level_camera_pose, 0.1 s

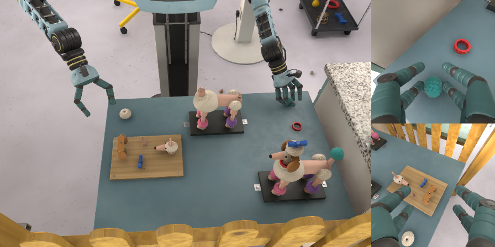R -277 754 590, 39 69 -61, -85 0 -53, 70, tips 19 -43 131, 19 43 131, -19 43 131, -19 -42 131. L 435 945 771, 47 72 -52, -74 0 -67, 27, tips 19 22 131, 19 -21 131, -19 -23 132, -19 23 132. Base. Camera 981, 0 82 57, 100 0 0
R431688398539569439415500447070t500500500i500500500m500500500r500500500 L609736443547572448426500433027t500500500i500500500m500500500r500500500 B500500500

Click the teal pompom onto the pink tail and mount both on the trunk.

Rm500501500 L607728441546572448425500434027t500499500m500505498r500496498
